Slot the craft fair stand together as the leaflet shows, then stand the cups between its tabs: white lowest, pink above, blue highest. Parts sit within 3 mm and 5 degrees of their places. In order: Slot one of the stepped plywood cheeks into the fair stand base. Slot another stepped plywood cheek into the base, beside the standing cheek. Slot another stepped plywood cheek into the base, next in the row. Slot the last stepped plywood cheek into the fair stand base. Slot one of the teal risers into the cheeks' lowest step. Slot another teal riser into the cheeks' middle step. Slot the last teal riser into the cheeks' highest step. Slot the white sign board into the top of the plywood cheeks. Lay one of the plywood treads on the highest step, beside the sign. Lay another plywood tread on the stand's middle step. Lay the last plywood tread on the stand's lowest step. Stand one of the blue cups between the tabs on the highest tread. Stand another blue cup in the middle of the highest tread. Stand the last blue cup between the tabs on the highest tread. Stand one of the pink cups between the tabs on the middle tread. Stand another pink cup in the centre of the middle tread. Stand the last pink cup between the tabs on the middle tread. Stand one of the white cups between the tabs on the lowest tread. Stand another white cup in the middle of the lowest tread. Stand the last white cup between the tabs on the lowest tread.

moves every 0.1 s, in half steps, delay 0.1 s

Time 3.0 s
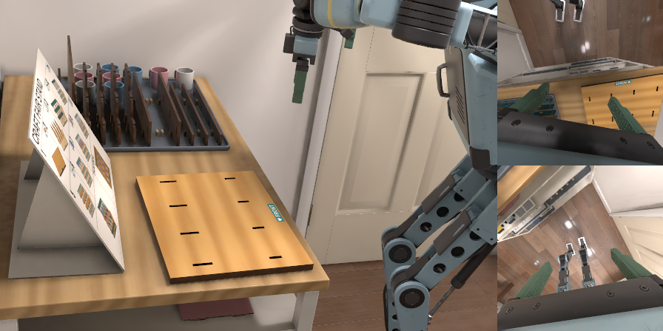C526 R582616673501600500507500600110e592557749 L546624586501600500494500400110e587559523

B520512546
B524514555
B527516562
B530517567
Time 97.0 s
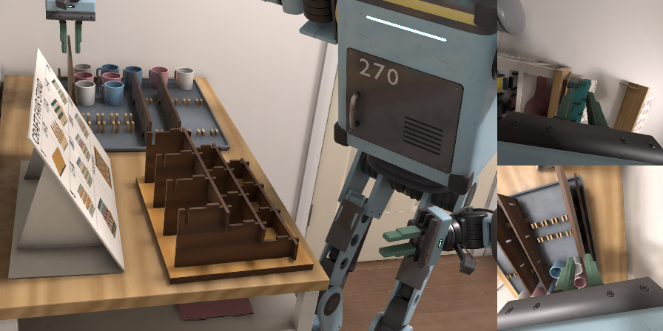C526 R412631635501600500403501474020e482579664 L589665510410500455500400500024e682626484

hold
hold
R503516499
R501534498499498502500
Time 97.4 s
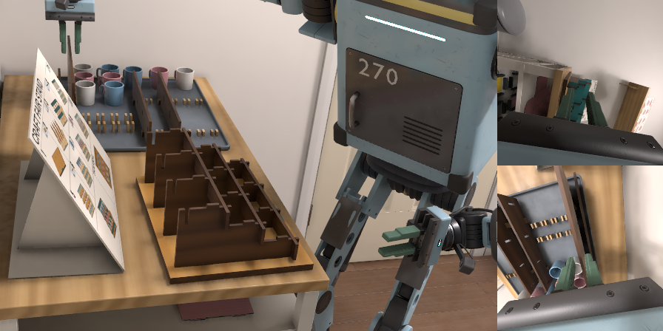C526 R412632635501600500403501474020e482579664 L589665510410500455500400500024e682626484

R501544498
R500546500
R500544500
R500538500
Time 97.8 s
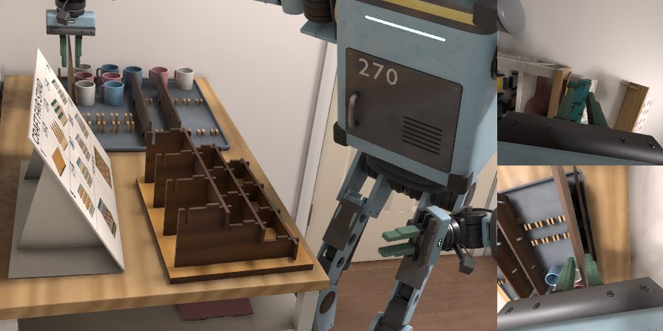C526 R412642635500600500404500473020e482581665 L589665510410500455500400500024e682626484

R500522500
R500508500
hold
R500500500500500500480
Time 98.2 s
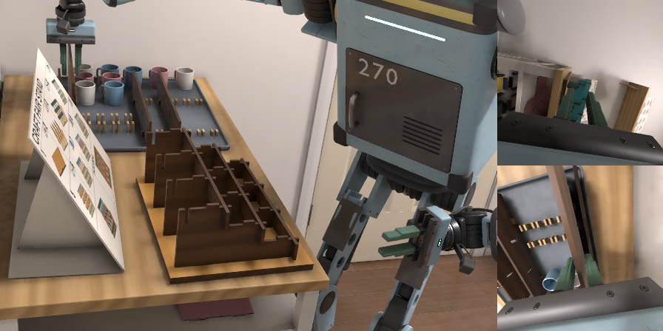C526 R412645635500600500404500473020e482581664 L589665510410500455500400500024e682626484

hold
hold
hold
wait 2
R500476500
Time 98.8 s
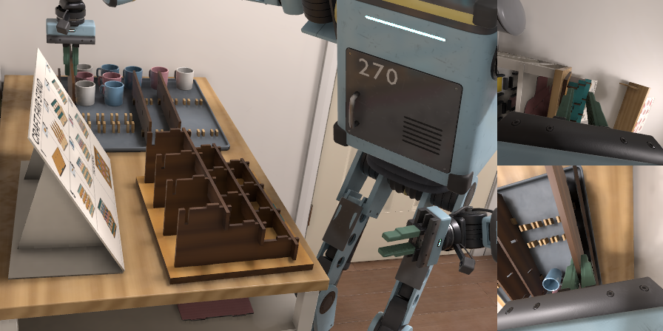C526 R412645635500600500404500473006e482581664 L589665510411500455500400500024e682626484

R500448500
R500418500
R502400496
R507394490
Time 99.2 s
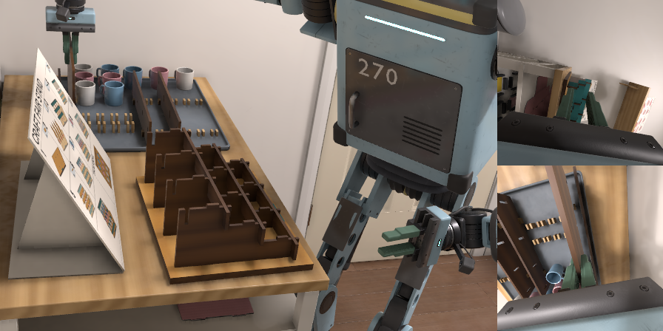C526 R412632635500600500404500473005e482579665 L589665510411500455500400500024e682626484

R513400478
R527416455
R541436436
R551462420
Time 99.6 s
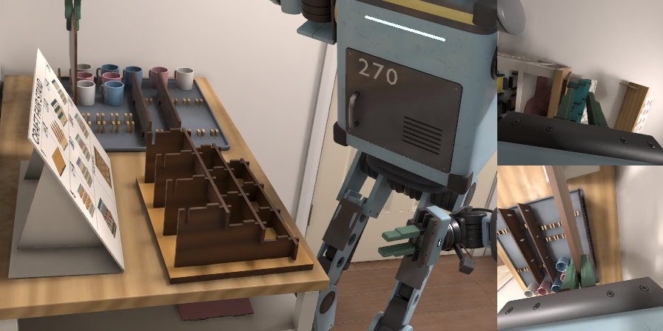C526 R416612628500600500404500473005e482577663 L589665510411500455500400500024e682626485

R556482414
R558494411
R559498409498498499500
R559498409e487504473
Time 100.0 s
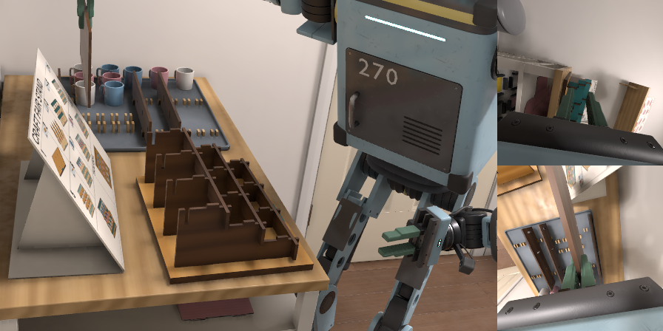C526 R428609610499600501404500473005e480578660 L589665510411500455500400500024e682626484

R561498410e484504465
R559498409501498498500e483508458
R559498409
R558498411498498499500
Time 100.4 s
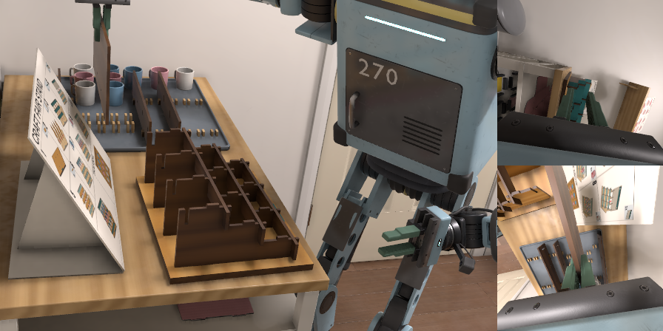C526 R441608590500600501404500472005e476580651 L589664510411500455500400500024e682626484

R561498410
R561498410500498500500e484498438
R559496409e487484437
R558496411500498500500e489478436
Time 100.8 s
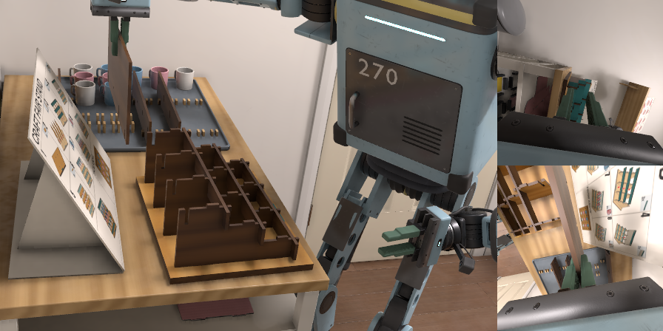C526 R454608571500600501404500471005e473580638 L589665510411500455500400500024e682626484

R561496410e492478431
R561498410e495476430
R559496409498498499500e498480423
R558498411e503480419
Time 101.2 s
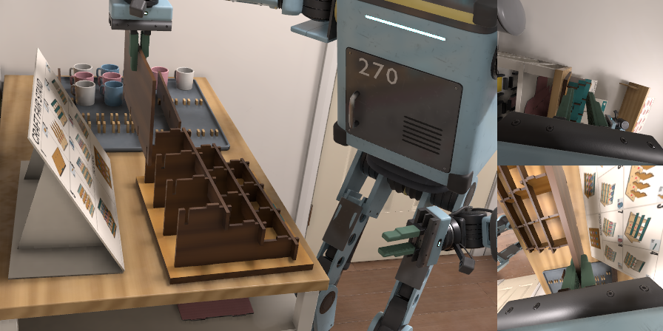C526 R467608551500600501405500470005e472575622 L589665510411500455500400500024e682626485

R560498411500498500500e508476417
R559496413e513482417
R555498418e516492419
R539512439e513502442
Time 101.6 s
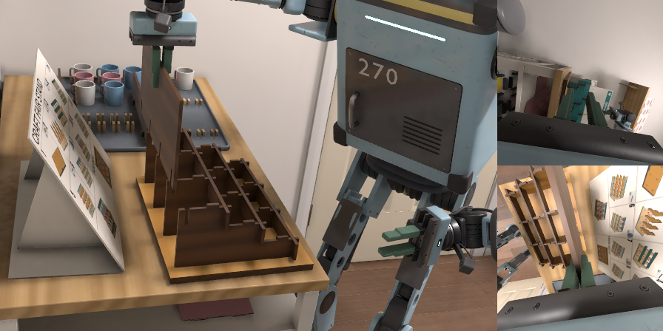C526 R480608532500600502405501469005e474571603 L589665510411500455500400500024e682627484

R522520464
R508518488500498500500
hold
R502500501
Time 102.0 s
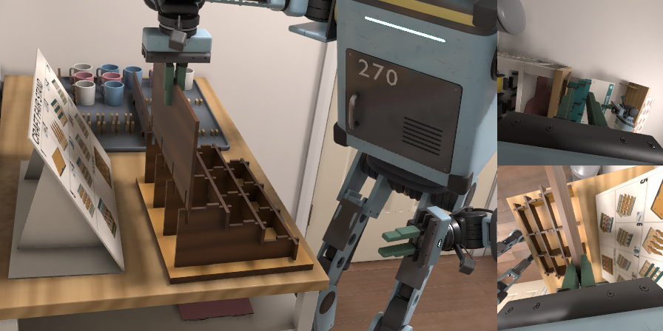C526 R484611525500600501405500468005e475573599 L589665510410500455500400500024e682627484

hold
hold
hold
R500500500
R501504503500502500500
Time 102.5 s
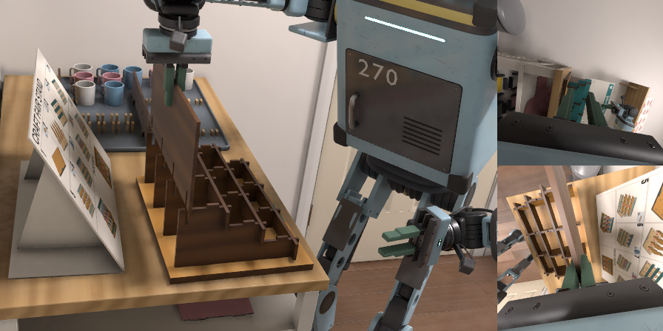C526 R484611525500600501405501468005e475573599 L589665510410500455500400500024e682627484

R503508504
R503510504
R502510501
R500510500
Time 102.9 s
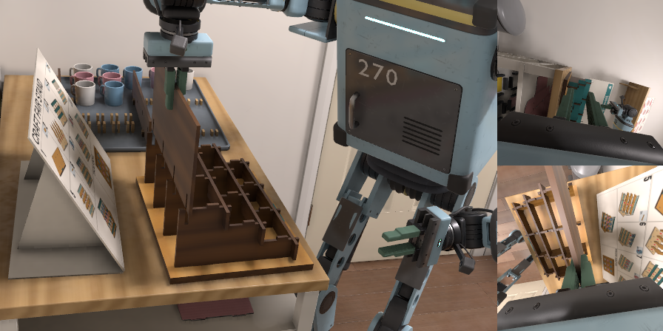C526 R485614526500600501405501469005e475574600 L589665510410500455500400500024e682627484

R498510499
R498510499
R500510500
R500510500
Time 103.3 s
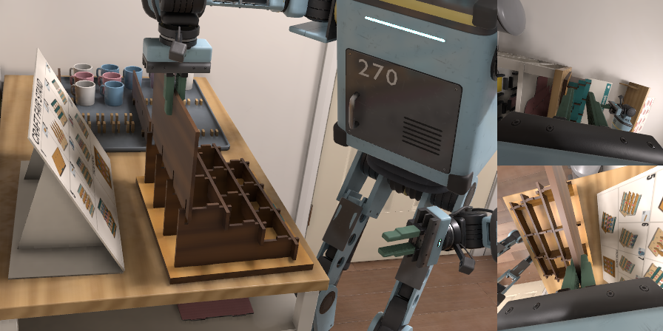C526 R485616526500600501405501469005e475575600 L589665510410500455500400500024e682627484

R500510500
R500510500
R502510501
R502508501
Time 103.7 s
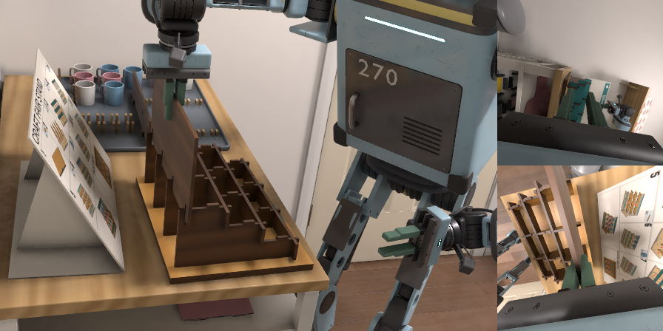C526 R485619526500600501405501469005e475576600 L589665510410500455500400500024e682627484

R499508502
R499510502
R500510500
R500510500
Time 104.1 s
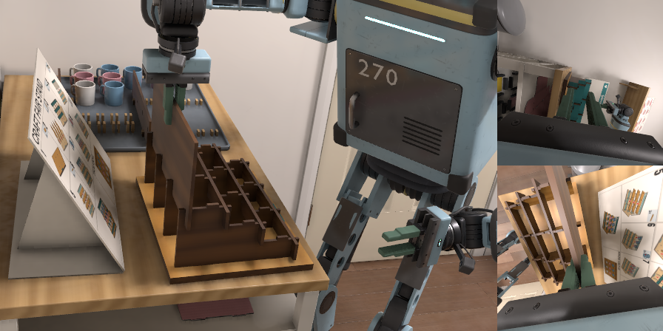C526 R484621526500600501405500469005e475577600 L589665510410500455500400500024e682627484

R500510500
R500510500
R500510500
R500510500
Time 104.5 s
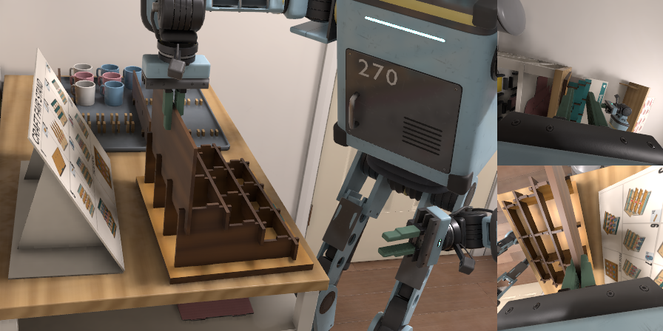C526 R484623526500600501405501469005e475579601 L589665510410500455500400500024e682627484

R500510500
R502510501
R502510501
R500510500
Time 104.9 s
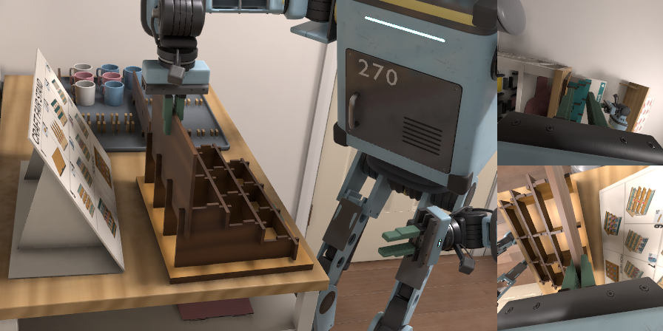C526 R485626526500600501405500469005e475580601 L589665510410500455500400500024e682627484

R500510500
R500510500
R500506500
hold
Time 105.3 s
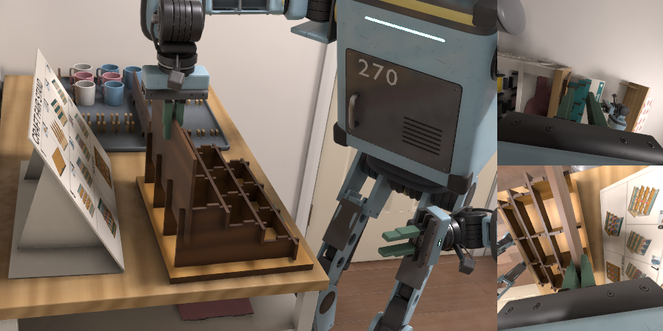C526 R485628526500600501405501469005e475581601 L589665510410500455500400500024e682627484

hold
R500504500500500500514
hold
hold
hold
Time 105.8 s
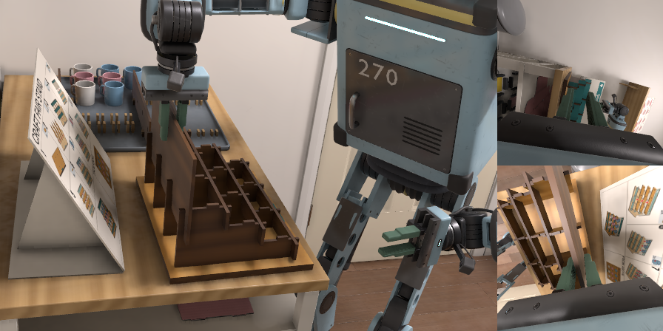C526 R485628526500600501405501469019e475581601 L589665510410500455500400500024e682627484

R500492500
R500470500
R500442500e501468498
R503416504e502454496
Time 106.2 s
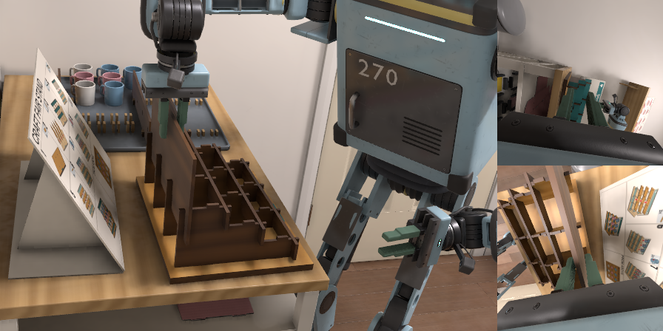C526 R484624526500600501405501469019e475578601 L589665510410500455500400500024e682626484

R504412520
R508448555
R512486587
R512514600500502500500
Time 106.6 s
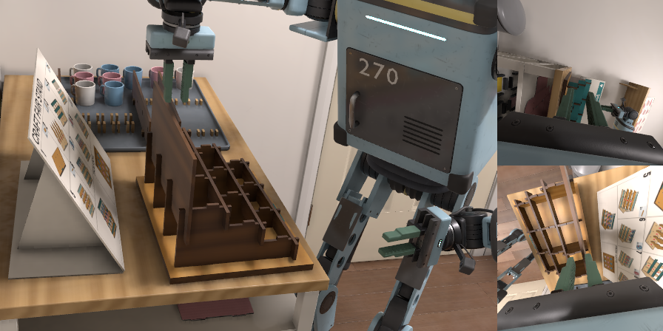C526 R486610534500600501405500469019e473573610 L589665510410500455500400500024e682626485

R513530603
R513536603
R512536602501502498500
R509538603
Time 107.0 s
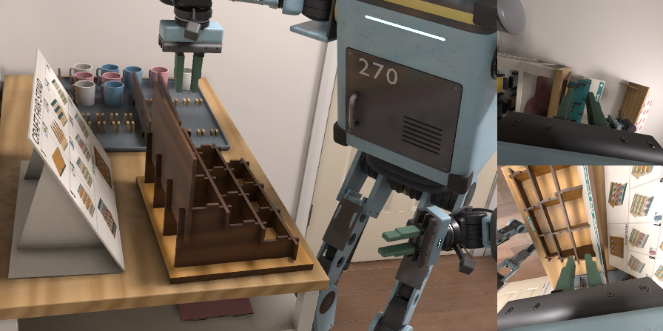C526 R489616556500600500405500470019e472577632 L589665510410500455500400500024e682626485

R502538604
R495536605
R489536602
R485538602500502500500
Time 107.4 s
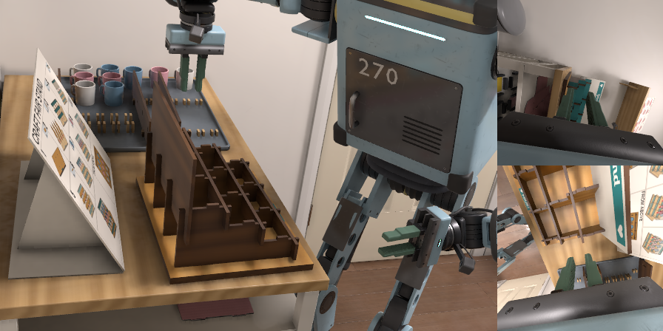C526 R489624579500600500404500471019e478578657 L589665510410500455500400500024e682626485

R480538602
R476538602
R472538600502500501500e570488593
R473536598
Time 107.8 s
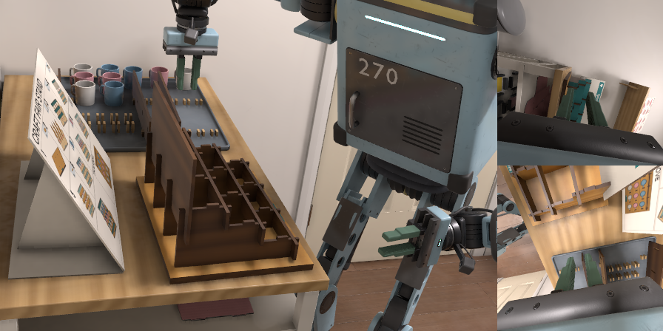C526 R485632601500600500404500472019e493575679 L589665510410500455500400500024e682626485

R473538598
R473538603502502501500
R471538602
R473538603
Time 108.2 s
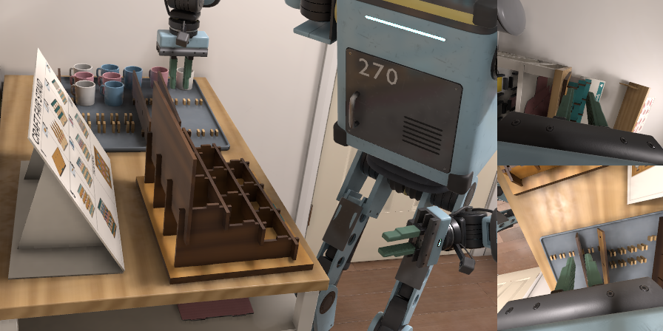C526 R479641622500600500404500472019e509570693 L589665510410500455500400500024e682626484

R474538601e561488535
R475536599500502500500e554494527
R475536590e540496518
R481534569e524498510
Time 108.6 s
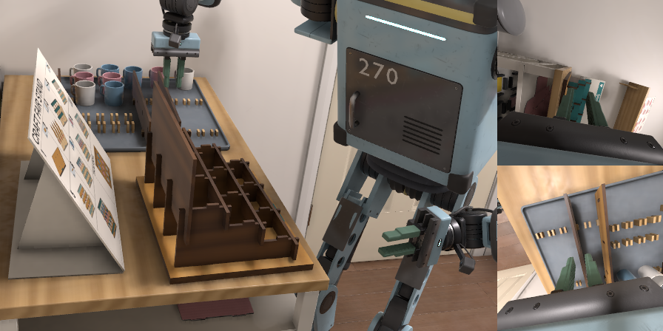C526 R473649644500600500404500473019e521568699 L589665510410500455500400500024e682627484

R487528543502500501500
R495516520
R500504504
hold
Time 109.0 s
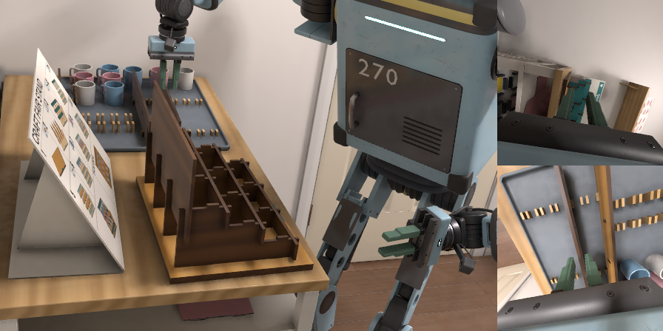C526 R471654651500600501404500473019e522568700 L589665510410500455500400500024e682626484

R500500500
R500506500
R503522499
R504534497499502497500
